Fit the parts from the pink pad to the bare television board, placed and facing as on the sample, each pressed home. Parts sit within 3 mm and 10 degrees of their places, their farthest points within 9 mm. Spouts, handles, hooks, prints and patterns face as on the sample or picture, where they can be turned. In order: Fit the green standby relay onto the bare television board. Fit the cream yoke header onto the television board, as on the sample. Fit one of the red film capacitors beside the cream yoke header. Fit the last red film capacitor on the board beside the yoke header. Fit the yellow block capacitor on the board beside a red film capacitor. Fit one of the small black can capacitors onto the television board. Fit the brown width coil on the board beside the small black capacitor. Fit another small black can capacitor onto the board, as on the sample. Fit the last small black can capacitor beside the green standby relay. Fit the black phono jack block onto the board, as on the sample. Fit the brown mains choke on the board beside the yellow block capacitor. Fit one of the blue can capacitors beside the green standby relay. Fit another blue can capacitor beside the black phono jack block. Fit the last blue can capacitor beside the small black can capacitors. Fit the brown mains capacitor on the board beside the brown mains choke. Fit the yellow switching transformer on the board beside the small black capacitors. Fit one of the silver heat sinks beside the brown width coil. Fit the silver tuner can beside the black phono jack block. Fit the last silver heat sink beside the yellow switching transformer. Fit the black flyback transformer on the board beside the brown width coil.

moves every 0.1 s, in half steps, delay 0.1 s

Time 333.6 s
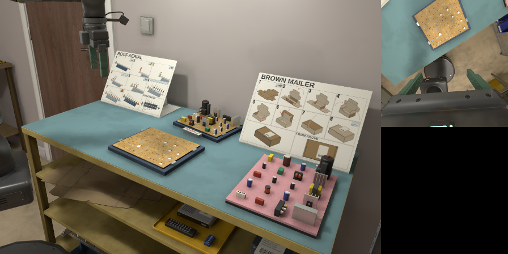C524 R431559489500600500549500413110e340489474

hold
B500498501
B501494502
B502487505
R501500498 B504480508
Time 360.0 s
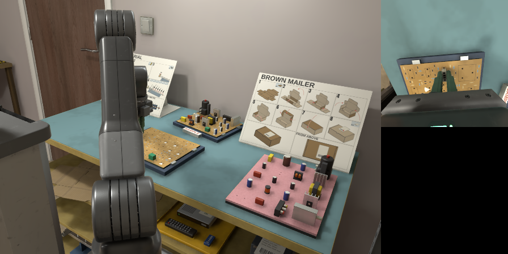C524 R454631528500600500560500580009e455523449

R501514497
R501518497
R501528497
R501536497
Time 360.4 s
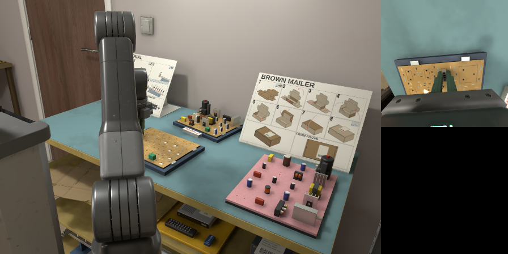C524 R454633528500600501560499580009e454524450

R501540497
hold
R501532497
R501522497
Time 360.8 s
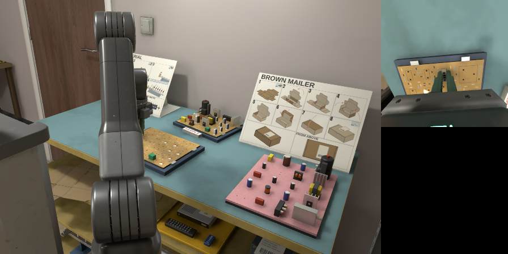C524 R454633528500600501560499580009e454524450

R501520497
hold
hold
R501508497
R501498497
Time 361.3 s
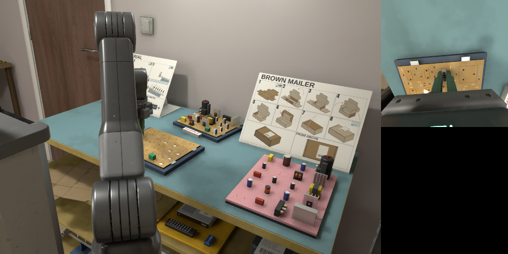C524 R454633528500600501560500580009e454524450

R501496497
R501494497500500500500
hold
hold
R499494498500500500511
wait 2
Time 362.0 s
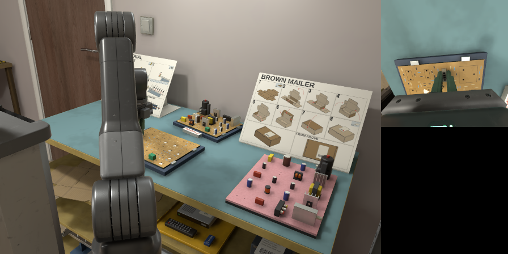C524 R454633528500600500560500580009e454524450

R501496497
R506494494
R513482490
R530466480
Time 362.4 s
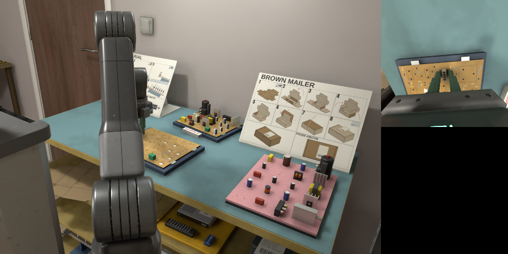C524 R455632528500600500560500580020e455523449

R554454466
R574458452500500500506
R586476445
R591492442
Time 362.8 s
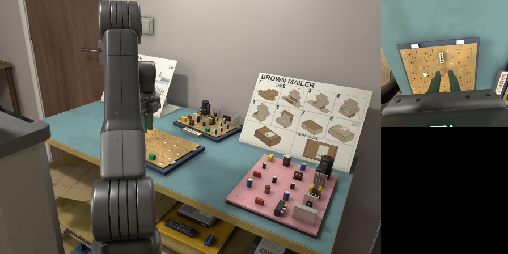C524 R467623520500600500560500580020e463514441

R593498441500498500500
R593498441
R593498441
R593498441499498498500
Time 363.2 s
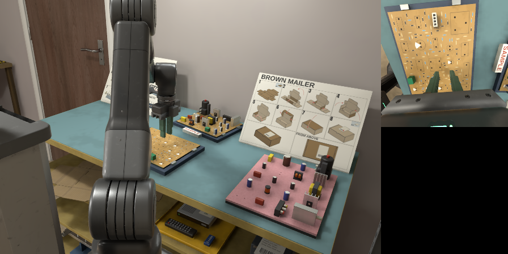C524 R484623510499600500559500581026e470510436

R593500441499496498500
R591498442
R591498442500498500500
R591498442500496500500
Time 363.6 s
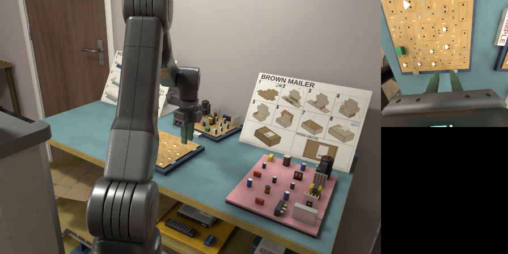C524 R507623496500600500558500582026e481506429

R592500440
R591498442
R591498442499498498500
R591498442499496498500
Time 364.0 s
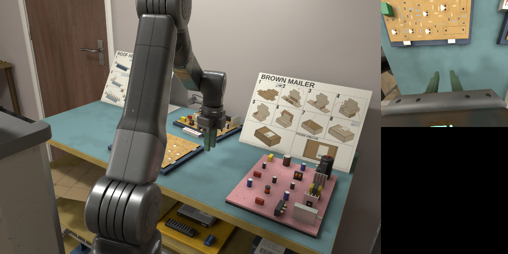C524 R524623486499600500556500583026e488505425

R591500442
R591502442502498499500
R590506443
R581510448
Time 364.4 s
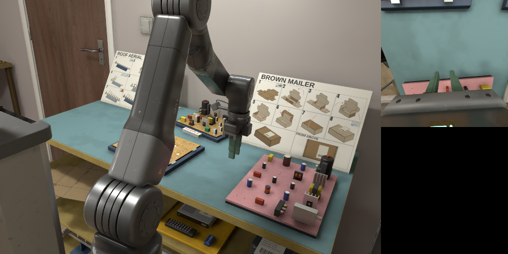C524 R544624474499600500554500584026e497504421

R567514456
R549512469
R528506481
R511502491
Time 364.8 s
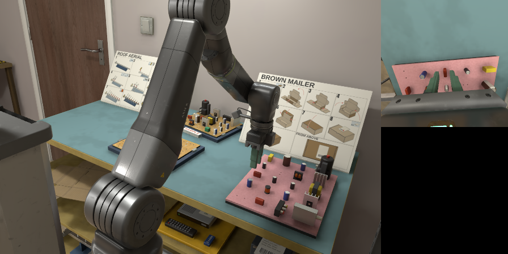C524 R559626464500600501554500584026e506507419

hold
hold
hold
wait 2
R496500500
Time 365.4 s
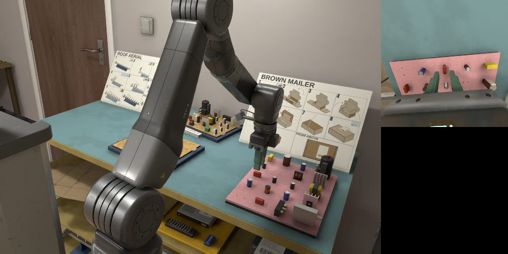C524 R560627464500600500554500584026e506507419

hold
hold
hold
R499508498
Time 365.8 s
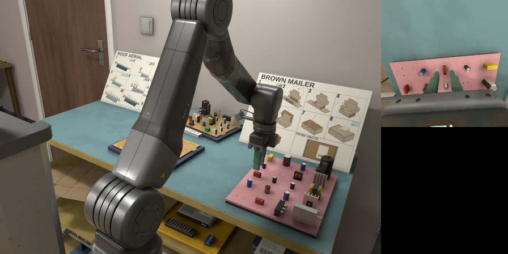C524 R560627464500600500554500584026e506507419

R499520498
R499532498
R499536498
R499528498
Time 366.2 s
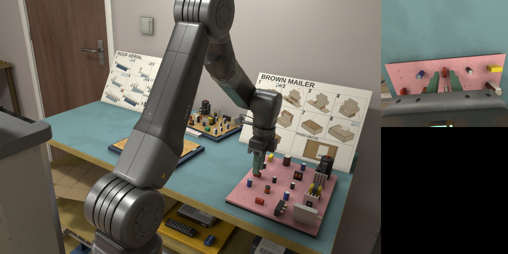C524 R560633464500600500554500584026e508509422

R500514500
R499504498
hold
R499498498500500500493
hold
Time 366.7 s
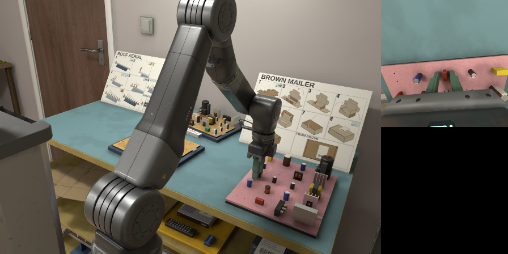C524 R560635464500600500554500584026e509510423

hold
hold
hold
R497500499500500500493
hold
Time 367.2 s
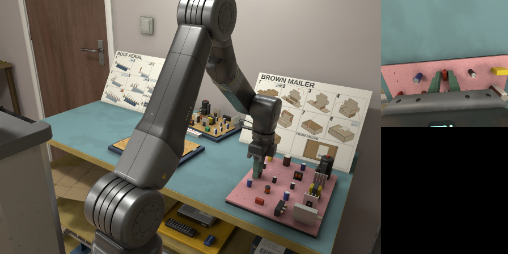C524 R560635464500600500554500584019e509510423

R499498498500500500496
R500498500
R499498498500500500497
hold
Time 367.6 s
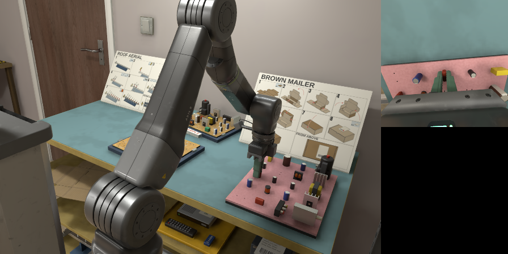C524 R560635464500600500554500584009e509510423

R499498498500500500497
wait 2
R499488498
R497474499
R487448505
R472434512
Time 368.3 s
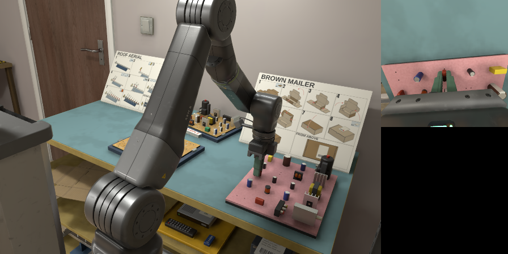C524 R560633464500600500554500584009e508509422

R447444524
R423466535
R410486543
R403494545
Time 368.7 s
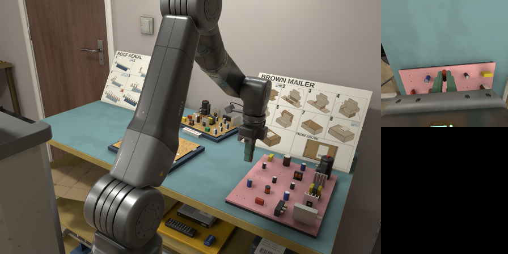C524 R547621470500600500554500584009e497503419

R402498546500502500500
R402498546
R402500546
R403500547501502502500
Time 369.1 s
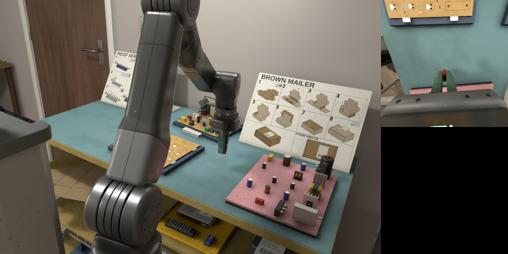C524 R529621479500600500555500583009e489502421

R403500547
R403498545500504500500
R403498545
R404498546501502502500
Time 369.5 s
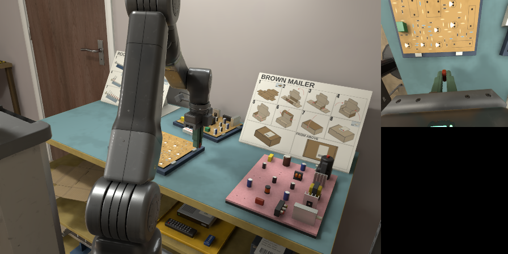C524 R505621490501600499557500582009e478503425

R403498545501502502500
R403498545501504502500
R402500546
R403498547501502502500
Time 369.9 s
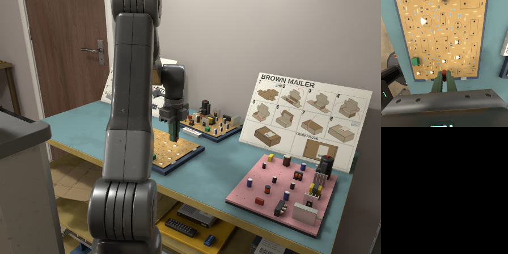C524 R485621501500600500559500581009e469506430

R404498546500502500500
R406500545
R405506544501502502500
R408508544
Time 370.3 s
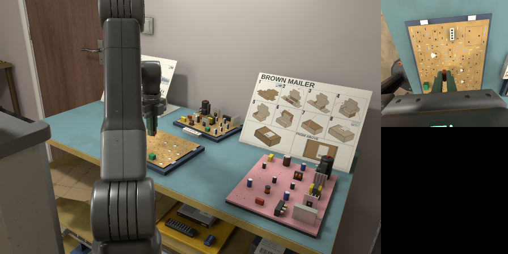C524 R464622511500600499560500580009e459511436

R420510537
R435512528
R461510516
R482504508
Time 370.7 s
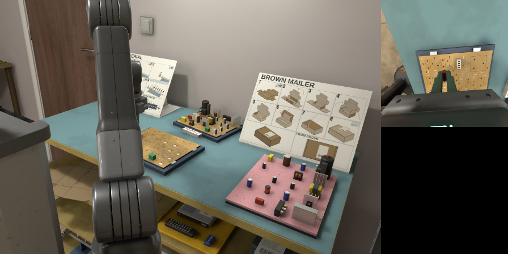C524 R449624518500600500560500580009e453515440

R494500501
hold
hold
hold
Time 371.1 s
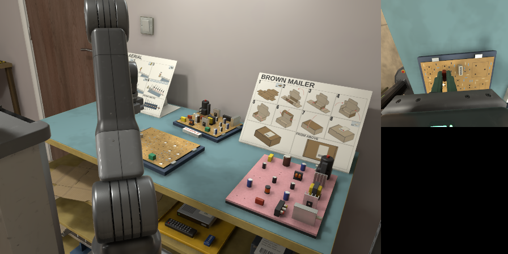C524 R447625519500600500560500580009e452516441

hold
hold
R503498498
hold
R502498496
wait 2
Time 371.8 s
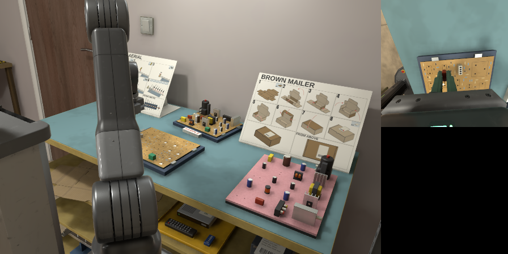C524 R447625519500600500560500580009e452516441

R501504497
R501512497
R501520497
R499522498
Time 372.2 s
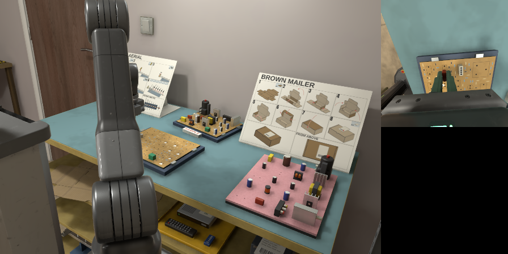C524 R447628519500600500560500580009e452517442

R499520498
R501514497
R501510497
R501510497
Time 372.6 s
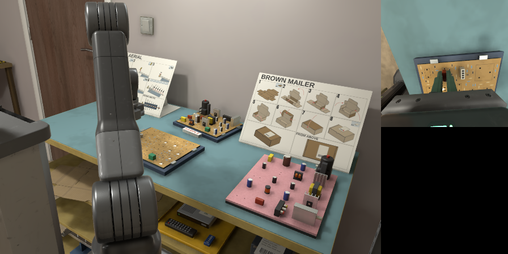C524 R447631519500600500560500580009e451518444

R500516496
R500520496
R500528496
R500532496
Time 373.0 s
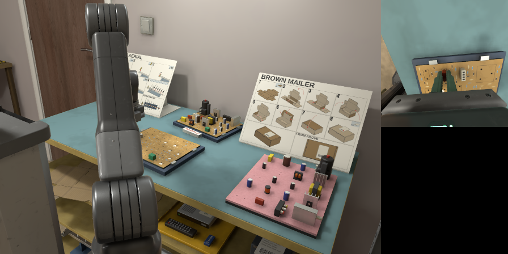C524 R447633519500600501560500580009e451519445

R501536497
hold
R500528496
R500518496
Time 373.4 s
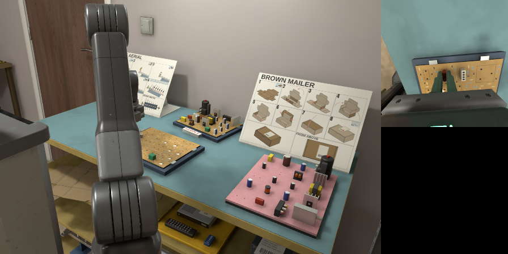C524 R447633519500600501560500580009e451520445

hold
R500516496
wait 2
R500506496
R500498496
R500494496
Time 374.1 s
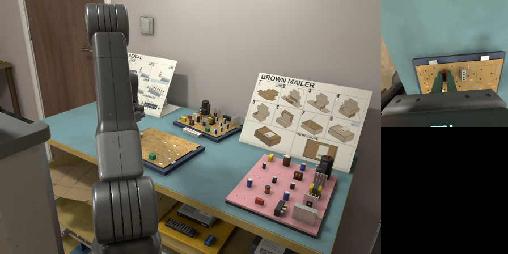C524 R447633519500600500560500580009e451519444

hold
hold
R500494496500500500511
hold
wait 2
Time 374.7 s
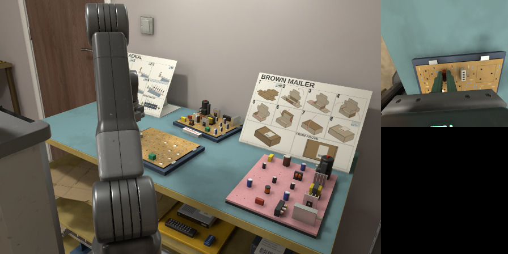C524 R447633519500600500560500580015e451519444

hold
hold
R504492495
R512480489
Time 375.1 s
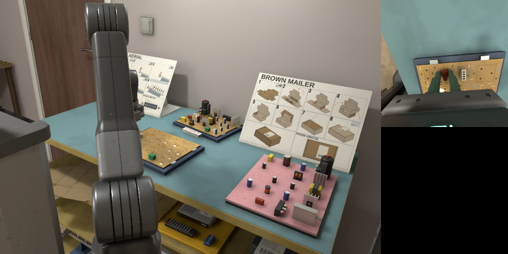C524 R447632519500600500560500580020e451518444

R529464474
R553452455
R570458438500500500506
R582478429
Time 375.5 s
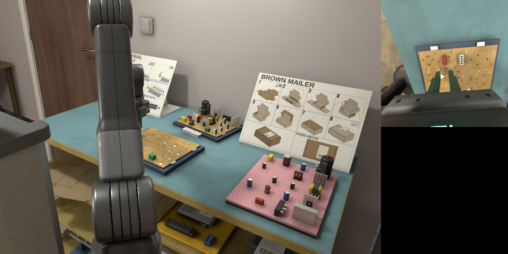C524 R457624511500600500560500580020e457510435

R585494427
R585498427
R584498426499498498500
R586498425
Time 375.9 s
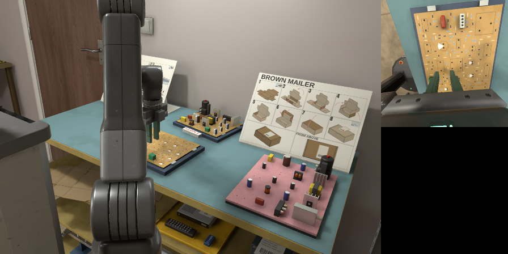C524 R475623495500600500560500580026e466504426

R586498425500498500500
R586498425500498500500
R584500426499496498500
R585500427
